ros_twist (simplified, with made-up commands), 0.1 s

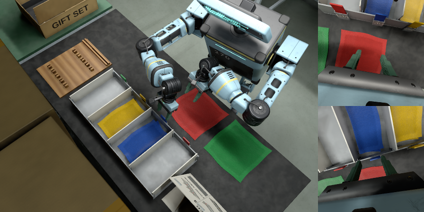R 565 -111 147, 20 -5 -98, -29 -96 0, 57. L 395 -58 146, 40 -12 -91, -28 -96 0, 56. Base. Camera 1157 301 1479, -40 -30 -87, -59 80 0

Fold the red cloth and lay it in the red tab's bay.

right_twist: {linear: {x: 0.000, y: 0.000, z: 0.000}, angular: {x: 0.00, y: 0.00, z: 0.00}}
right_gripper: {position: 0.057}
left_twist: {linear: {x: 0.000, y: 0.000, z: 0.000}, angular: {x: 0.00, y: 0.00, z: 0.00}}
left_gripper: {position: 0.056}
cmd_vel: {linear: {x: -0.217, y: 0.139}, angular: {z: 0.00}}
